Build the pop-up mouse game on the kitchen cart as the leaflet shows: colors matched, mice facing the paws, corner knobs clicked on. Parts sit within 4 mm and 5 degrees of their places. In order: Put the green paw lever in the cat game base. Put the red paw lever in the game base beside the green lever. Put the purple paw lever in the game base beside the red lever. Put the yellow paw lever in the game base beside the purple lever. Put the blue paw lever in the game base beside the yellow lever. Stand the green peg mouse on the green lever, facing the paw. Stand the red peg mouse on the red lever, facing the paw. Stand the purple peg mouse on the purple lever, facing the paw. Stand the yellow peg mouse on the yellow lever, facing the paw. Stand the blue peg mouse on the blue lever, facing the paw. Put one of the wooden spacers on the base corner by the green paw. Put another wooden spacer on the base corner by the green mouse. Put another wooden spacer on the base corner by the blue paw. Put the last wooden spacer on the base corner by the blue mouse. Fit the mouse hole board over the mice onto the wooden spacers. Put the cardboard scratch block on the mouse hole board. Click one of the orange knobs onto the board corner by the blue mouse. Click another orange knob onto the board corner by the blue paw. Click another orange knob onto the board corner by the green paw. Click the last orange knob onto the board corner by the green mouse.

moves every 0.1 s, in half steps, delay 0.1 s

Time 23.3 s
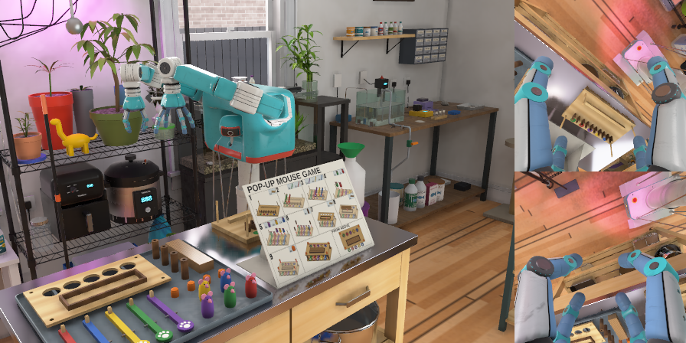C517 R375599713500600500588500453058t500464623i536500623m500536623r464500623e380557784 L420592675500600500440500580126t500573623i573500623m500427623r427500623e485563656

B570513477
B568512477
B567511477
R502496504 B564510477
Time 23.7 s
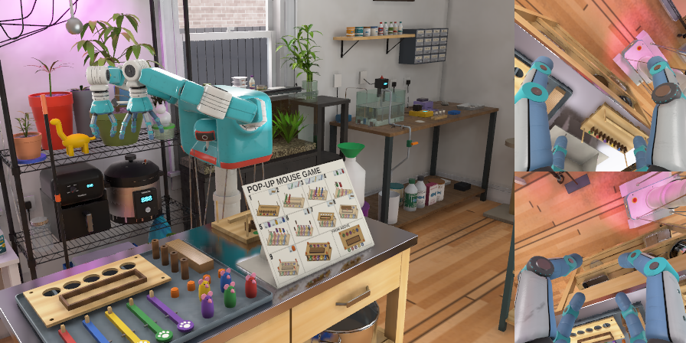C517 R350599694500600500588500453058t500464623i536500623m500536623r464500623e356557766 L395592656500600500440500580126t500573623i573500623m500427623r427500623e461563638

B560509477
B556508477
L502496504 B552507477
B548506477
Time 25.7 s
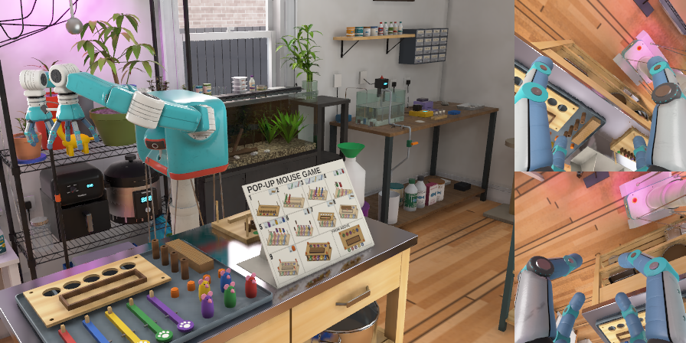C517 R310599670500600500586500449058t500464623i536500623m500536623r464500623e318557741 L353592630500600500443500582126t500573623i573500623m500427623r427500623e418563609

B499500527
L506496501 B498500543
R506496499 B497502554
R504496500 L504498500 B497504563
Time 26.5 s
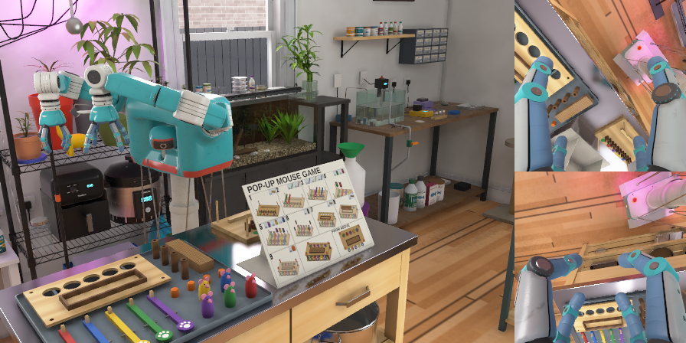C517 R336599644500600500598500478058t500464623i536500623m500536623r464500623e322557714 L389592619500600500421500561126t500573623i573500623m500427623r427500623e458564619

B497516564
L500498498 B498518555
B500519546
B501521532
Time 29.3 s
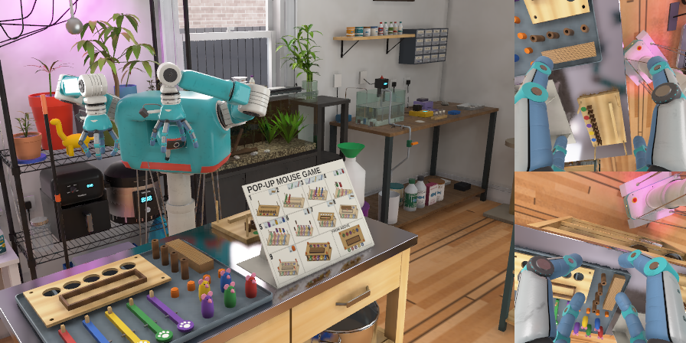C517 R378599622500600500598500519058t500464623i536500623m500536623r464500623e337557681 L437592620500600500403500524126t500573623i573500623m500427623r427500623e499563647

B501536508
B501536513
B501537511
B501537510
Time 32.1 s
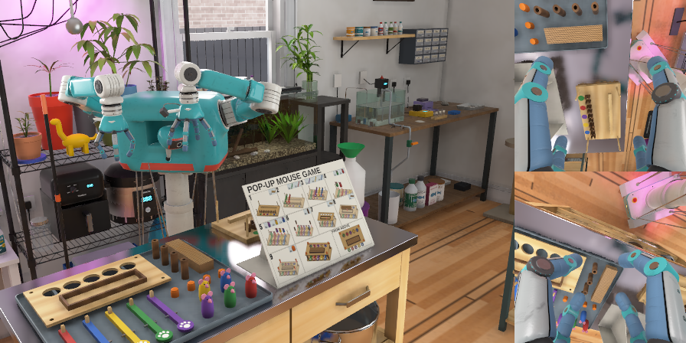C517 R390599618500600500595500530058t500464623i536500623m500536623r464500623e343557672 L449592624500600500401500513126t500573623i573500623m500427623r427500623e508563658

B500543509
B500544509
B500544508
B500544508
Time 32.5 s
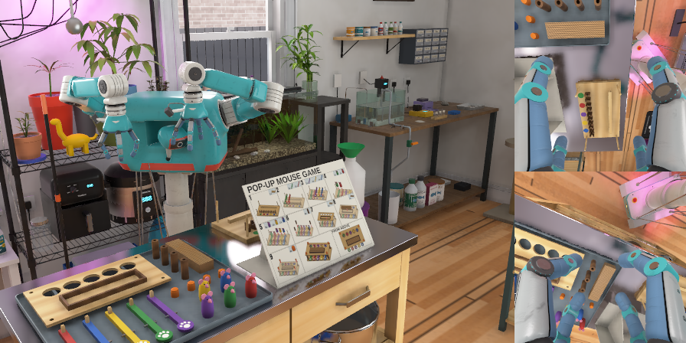C517 R394599618500600500594500533058t500464623i536500623m500536623r464500623e345557670 L452592625500600500401500510126t500573623i573500623m500427623r427500623e510563661

B500545509
B500545509
B500546508
B500546507
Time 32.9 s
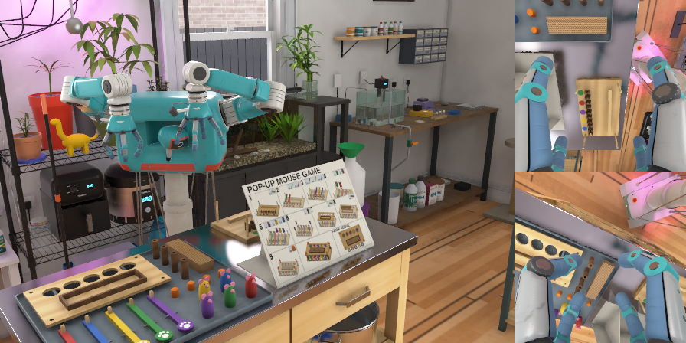C517 R397599617500600500593500536058t500464623i536500623m500536623r464500623e347557668 L455592626500600500400500507126t500573623i573500623m500427623r427500623e512563663

B499547507
B499547507
B500547512
B500547510
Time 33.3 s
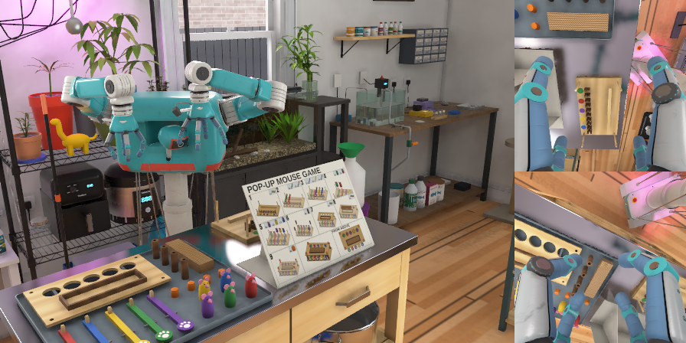C517 R401598617501600500592499539058t500464623i536500623m500536623r464500623e349557665 L459591628500600500400500504126t500573623i573500623m500427623r427500623e515563667

B500549499
B499549501
B499549505
B499548510
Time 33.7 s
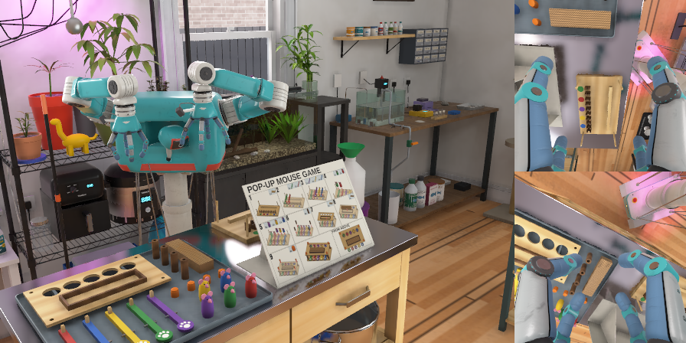C517 R401599616501600500592499539058t500464623i536500623m500536623r464500623e349557665 L459592627500600500400500504126t500573623i573500623m500427623r427500623e515563667

B499549510
R501498501 B499549508
B499549508
B499550505
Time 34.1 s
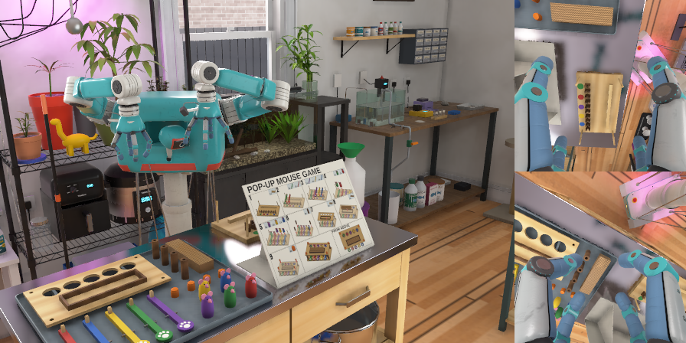C517 R404599616500600500591500541058t500464623i536500623m500536623r464500623e351557664 L462592628500600500400500501126t500573623i573500623m500427623r427500623e516563669

B499550504
B500550504
B500550503
B500551493
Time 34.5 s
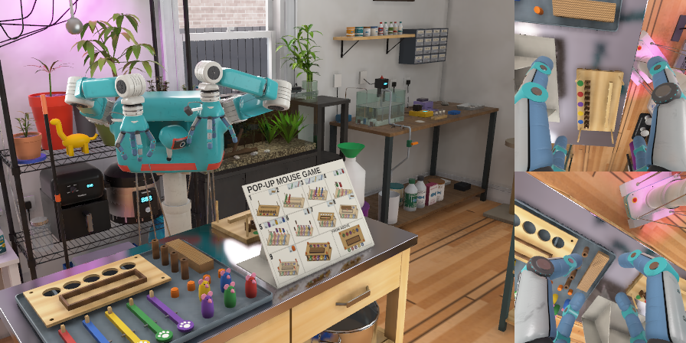C517 R407599616500600500590500544058t500464623i536500623m500536623r464500623e353557662 L465591629500600500400500498126t500573623i573500623m500427623r427500623e518563672

B499551493
hold
B498550507
B498550514
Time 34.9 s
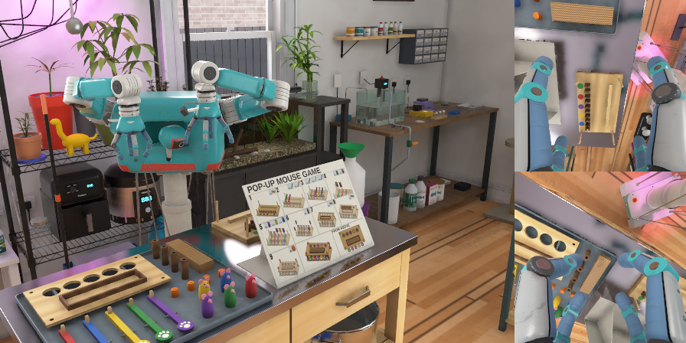C517 R404599616501600500591499541058t500464623i536500623m500536623r464500623e351557664 L462592628500600500400500501126t500573623i573500623m500427623r427500623e516563669

L503498500 B498550525
L501498501 B498550535
B498552539
R503498500 B498554544
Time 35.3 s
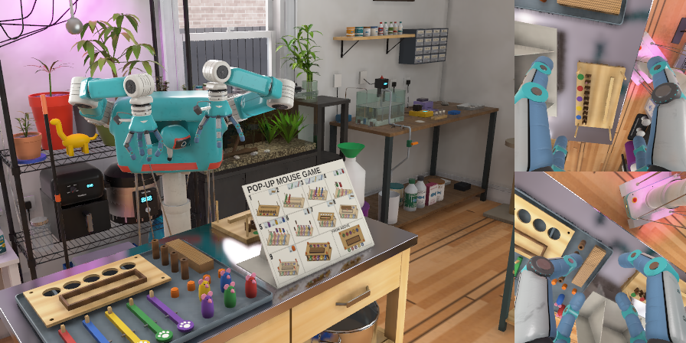C517 R417598616500600500586500551058t500464623i536500623m500536623r464500623e359557657 L474592635500600500400500490126t500573623i573500623m500427623r427500623e523563681

L500498500 B497555553
B498557557
B498560562
R504498503 B498563559
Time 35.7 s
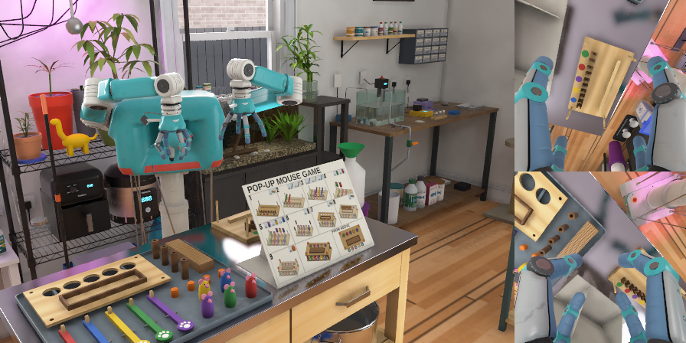C517 R443599619500600500573500569058t500464623i536500623m500536623r464500623e378557646 L494591649500600500405500468126t500573623i573500623m500427623r427500623e532563706

B497566553
B497568552
B498572547
B498574542
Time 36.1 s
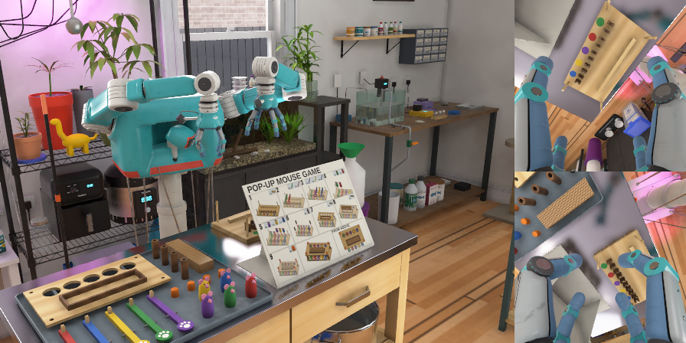C517 R469599627500600500556500583058t500464623i536500623m500536623r464500623e399557639 L511591667500600499414500448126t500573623i573500623m500427623r427500623e536563731

B497577536
B497579528
B497582516
B496584505
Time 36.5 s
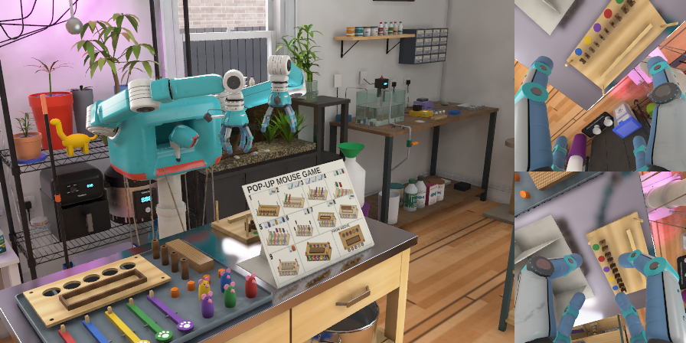C517 R485599634500600500543500590058t500464623i536500623m500536623r464500623e414557636 L521592681500600499423500436126t500573623i573500623m500427623r427500623e536563747

R496496500 B496585495
hold
hold
hold
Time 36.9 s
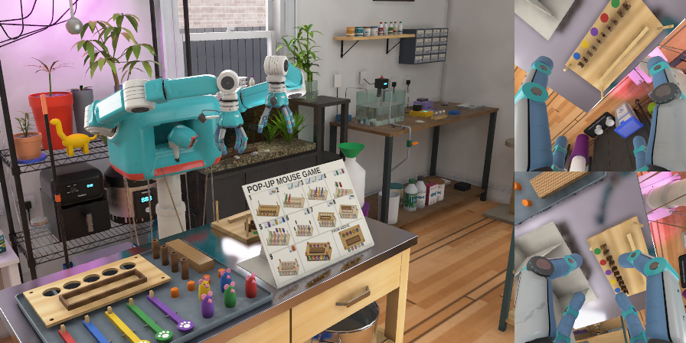C517 R479598632501600500547499588058t500464623i536500623m500536623r464500623e408557637 L517591677500600500420500440126t500573623i573500623m500427623r427500623e536563743

hold
R502500500
L498500494
hold
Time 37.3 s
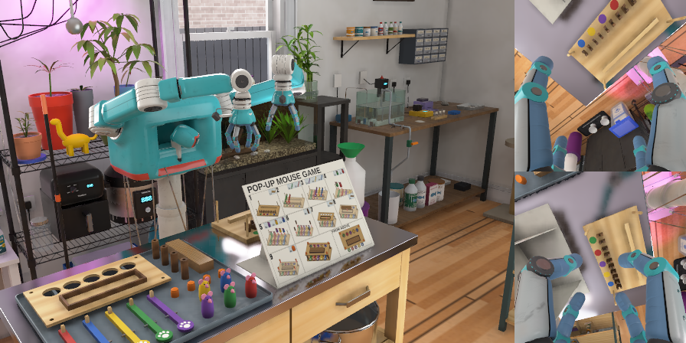C517 R484599633500600500545500589058t500464623i536500623m500536623r464500623e411557637 L521592679500600499422499438126t500573623i573500623m500427623r427500623e536564745

R490494499
hold
L507498509
R504500498 L504500498 B500501483 E495500
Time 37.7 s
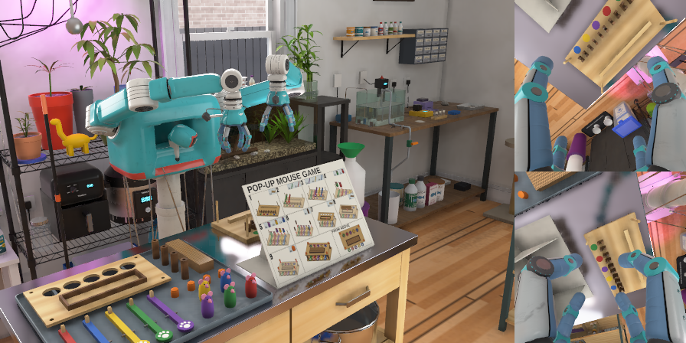C517 R487598638500600500540500592058t500464623i536500623m500536623r464500623e415557638 L522591686500600499425500434126t500573623i573500623m500427623r427500623e535563752

R485498481500506500500 L489500476500504500500 E477500
R463498478502506498500 L474494468502506498500 E449500
R477492493 L481494492 E417500
R513496514500498502500 L509498517498498500500 E387500
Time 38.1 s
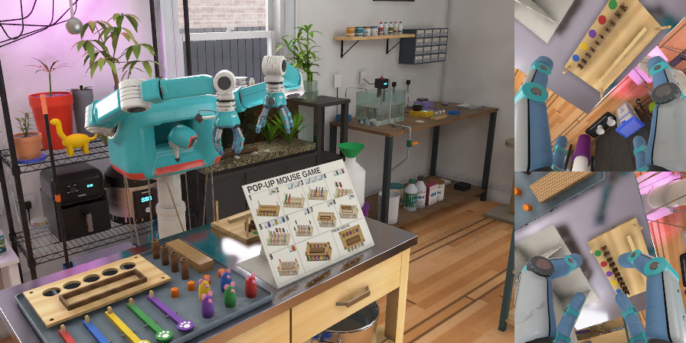C517 R475599630501600501550499587059t500464623i536500623m500536623r464500623e404556635 L515591674501600500418501443126t500573623i573500623m500427623r427500623e534563740

R522498517499496502500 L515500521498496501500 E365500
R510498509498496501500 L506498513500496500500 E352500
R499496503 L497496507 E348500
R500496503 L498496507 E355500
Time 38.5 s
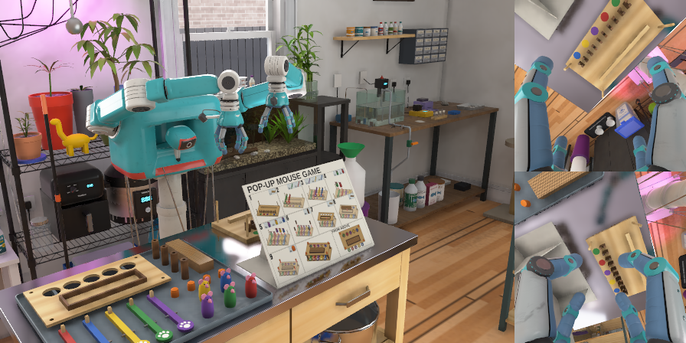C517 R478599631500600500548500588059t500464623i536500623m500536623r464500623e407557638 L517592676500600500420500441126t500573623i573500623m500427623r427500623e536563742

R504498505 E370500
E395500
E427500
hold
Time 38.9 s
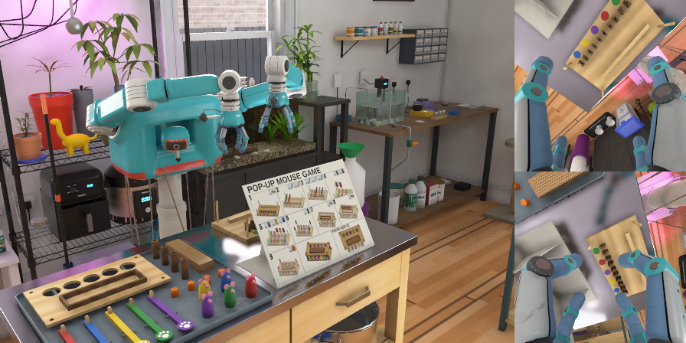C517 R479599632500600500548500588059t500464623i536500623m500536623r464500623e408557638 L517592677500600500420500441126t500573623i573500623m500427623r427500623e536564743

hold
hold
hold
hold
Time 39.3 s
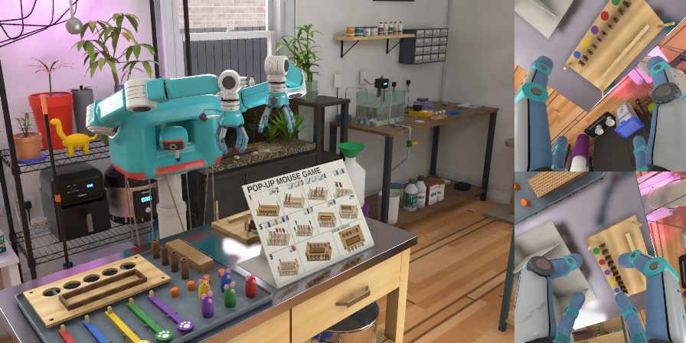C517 R479599632500600500548500588059t500464623i536500623m500536623r464500623e408557638 L518592677500600500420500441126t500573623i573500623m500427623r427500623e536564743

hold
hold
R473500489500492498500 L496498496
R444504474500486498500 L491498485e491488489
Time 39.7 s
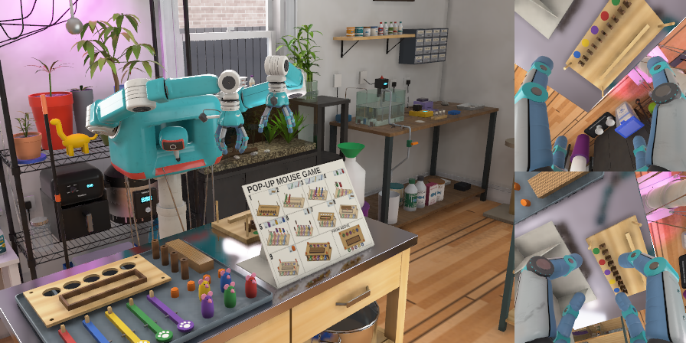C517 R477599631500600500546500589059t500464623i536500623m500536623r464500623e405556636 L518592677500600500420500441126t500573623i573500623m500427623r427500623e536564742

R422506460500478500500 L485496472e484478480
R412508457500470500500 L480496462e477476470
R412508457502466500500 L480498454e472478461
R414508459502464502500 L477496447e467486452
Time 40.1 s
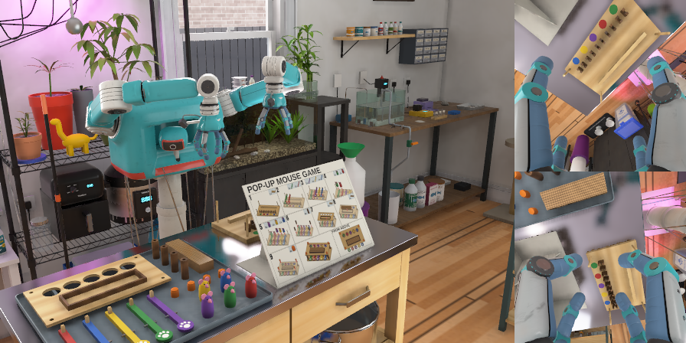C517 R459601622501600500526499596059t500464623i536500623m500536623r464500623e387557623 L514592668500600500420500441126t500573623i573500623m500427623r427500623e531559736

R416506459500462502500 L476496441
R418506460500462500500 L474498439
R417506462500464500500 L476498441
R416508459500464500500 L475496445
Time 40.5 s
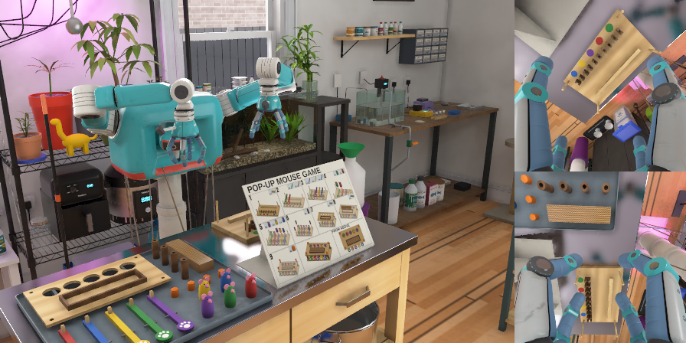C517 R441604612500600500498500600059t500464623i536500623m500536623r464500623e369559617 L509592655500600500420500440126t500573623i573500623m500427623r427500623e522558723

R412508457500466500500 L477496451
R410508457500468500500 L480498458
R421506462500476502500 L487498471
R439504472500484502500 L492498483
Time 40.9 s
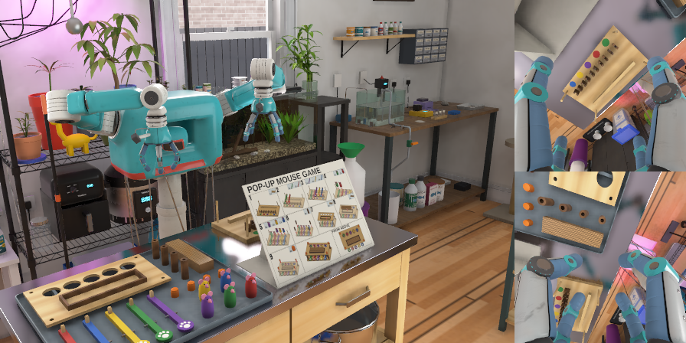C517 R422606603500600500475500597059t500464623i536500623m500536623r464500623e352561615 L505592645500600500420500440126t500573623i573500623m500427623r427500623e512558715

R467500487500492500500 L497496494
hold
hold
R500498502
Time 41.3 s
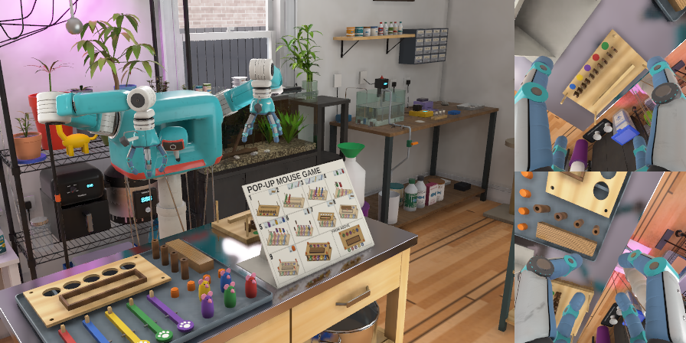C517 R418606601500600500471500596059t500464623i536500623m500536623r464500623e348562615 L504592644500600500420500440126t500573623i573500623m500427623r427500623e511558714

hold
hold
L498496502
L498494504
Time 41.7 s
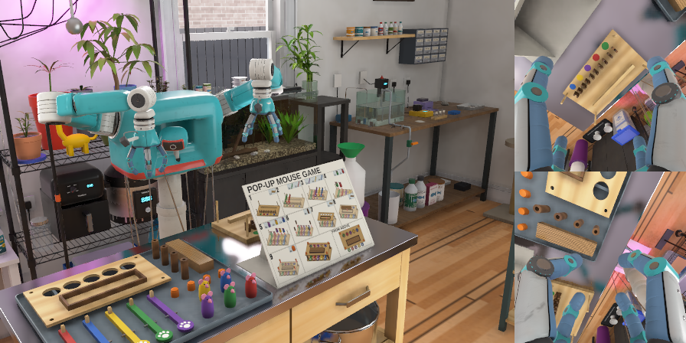C517 R418607601500600500471500596059t500464623i536500623m500536623r464500623e348562615 L505592644500600500420500440126t500573623i573500623m500427623r427500623e511558714

hold
L498496502
hold
hold
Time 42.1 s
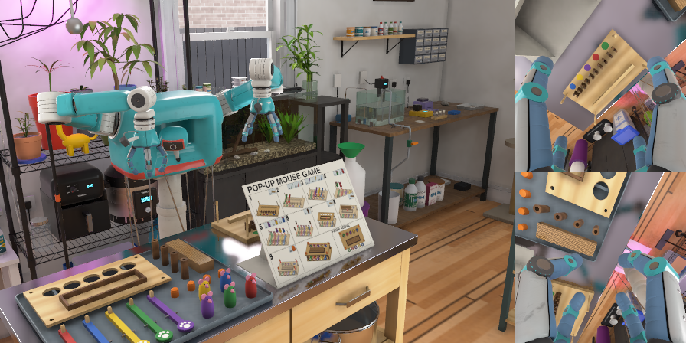C517 R418607601500600500472500596059t500464623i536500623m500536623r464500623e348562615 L504591644500600500420500440126t500573623i573500623m500427623r427500623e511558714

R502496504 L502496504 B500498501
B500498505
B499498512
B499498519
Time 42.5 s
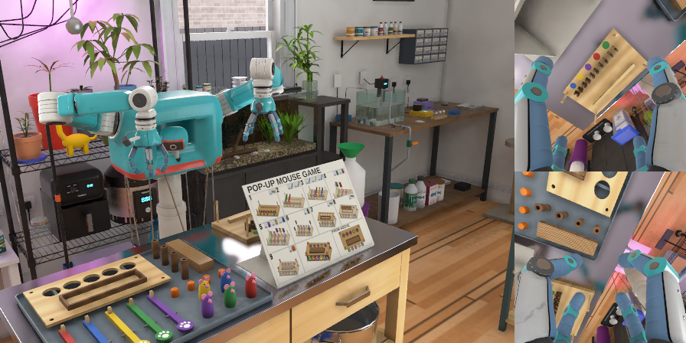C517 R421607601500600500470500595059t500464623i536500623m500536623r464500623e350562614 L506591646500600500421500439126t500573623i573500623m500427623r427500623e512558716

B499499524
R500498502 L499498504 B498500530
B498501535
B498502541
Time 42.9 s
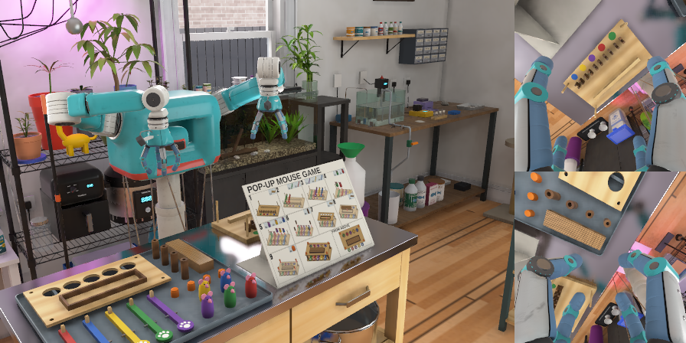C517 R431606603500600500462500592059t500464623i536500623m500536623r464500623e360562610 L512591655500600500426500432126t500573623i573500623m500427623r427500623e512558725

B498504547
R501498502 L500498502500498500500 B498506553
R502498501500498500500 B498507558
B497509563
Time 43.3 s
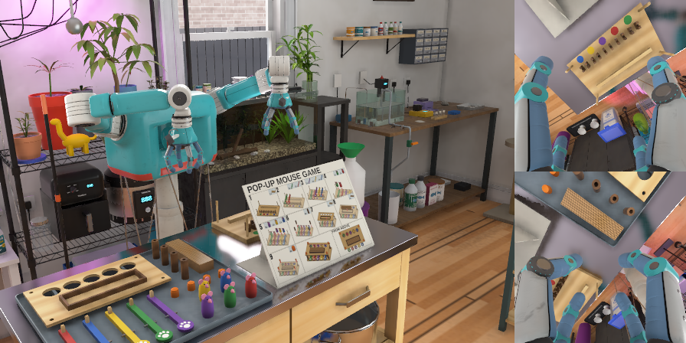C517 R450607608500600501447500585059t500464623i536500623m500536623r464500623e379562604 L522591673500600500438500421126t500573623i573500623m500427623r427500623e511558742

R499496502 B497511567
L497496501 B497514572
B497516575
R502498501 L501498503 B497518581
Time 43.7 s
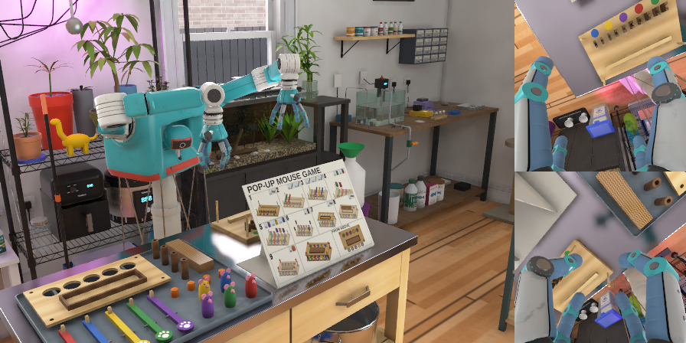C517 R472606619500600501432500573059t500464623i536500623m500536623r464500623e403562600 L530591696500600500455500411126t500573623i573500623m500427623r427500623e506558762

B498521587
R500498503 B500524588
B500526585
B500529581
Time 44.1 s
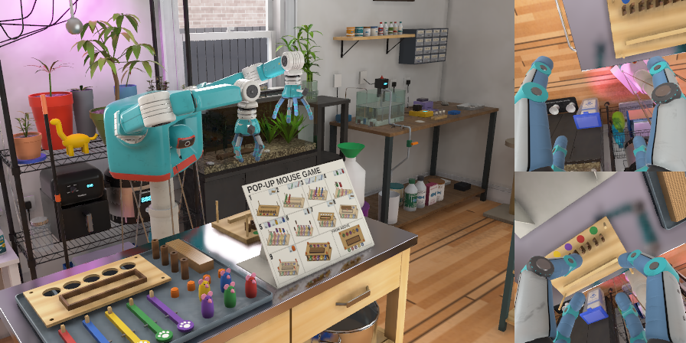C517 R499606640500600501415500553059t500464623i536500623m500536623r464500623e437562604 L535591729500600500480500402126t500573623i573500623m500427623r427500623e494558786

B499532580
B499535574
B499538573
B498541579
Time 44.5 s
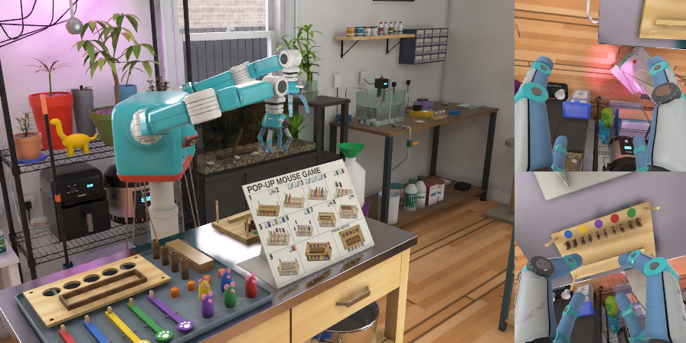C517 R520606665500600501404500530059t500464623i536500623m500536623r464500623e469562615 L532591760500600500505500400126t500573623i573500623m500427623r427500623e479558806

L502498504 B498543573
B498546571
B498550565
B498553555
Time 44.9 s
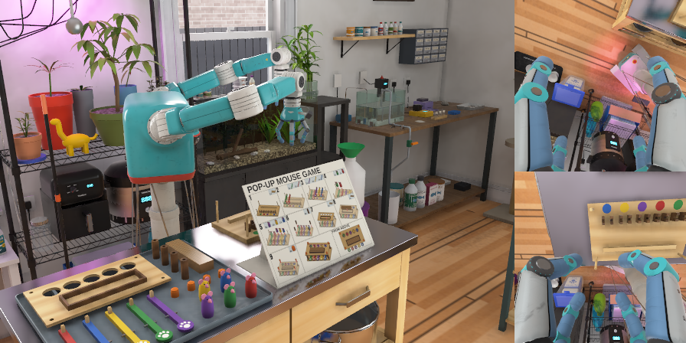C517 R535606695500600501400500504059t500464623i536500623m500536623r464500623e498562633 L522591791500600500530500405126t500573623i573500623m500427623r427500623e459558821

B498556550
B498559542
B497562536
R498498498 B496564532
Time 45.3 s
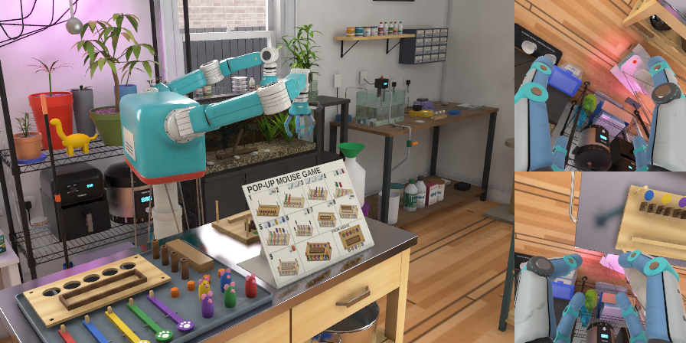C517 R542607721499600500401500485059t500464623i536500623m500536623r464500623e518562653 L511591812501600500548500412126t500573623i573500623m500427623r427500623e443558829

B496566531
B495568534
B496570525
B496572516
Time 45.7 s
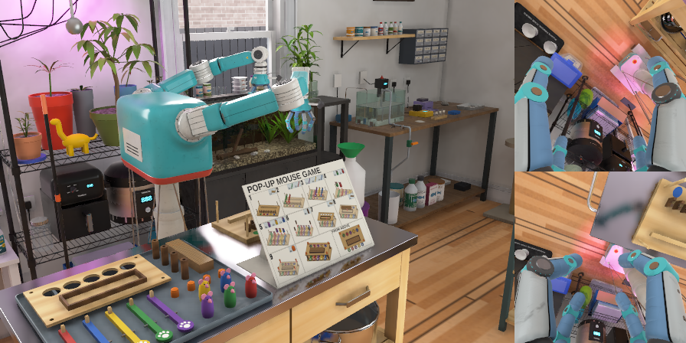C517 R543606739500600500404500472059t500464623i536500623m500536623r464500623e529562668 L500591825500600500559500420126t500573623i573500623m500427623r427500623e431558833

B496573508
R499496494500502500500 L499496494500502500500 B496575503
B495575508
B495574513
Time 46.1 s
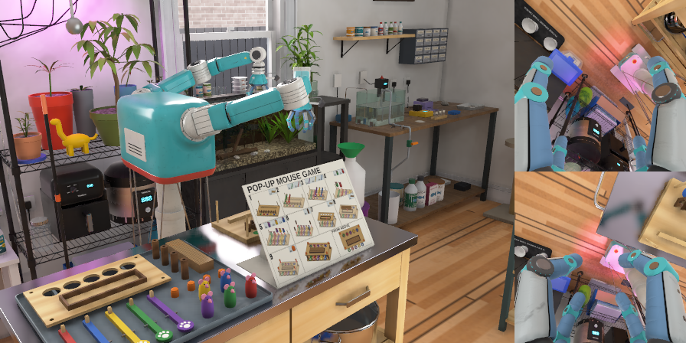C517 R543607738499600500404499473059t500464623i536500623m500536623r464500623e529562668 L501591825500600500559500419126t500573623i573500623m500427623r427500623e431558833

hold
hold
hold
L502500500
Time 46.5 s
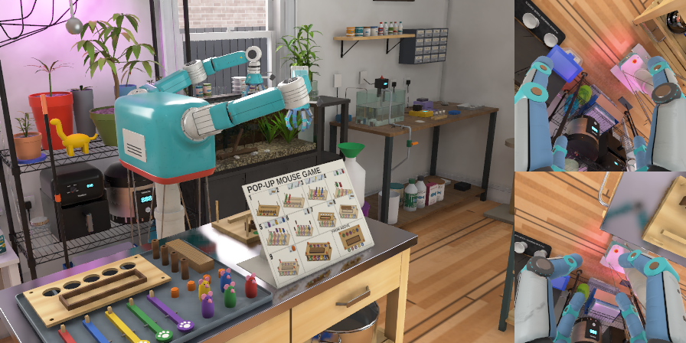C517 R543607747499600500406499466059t500464623i536500623m500536623r464500623e533562676 L495591831500600500564500423126t500573623i573500623m500427623r427500623e425558834

hold
hold
hold
hold
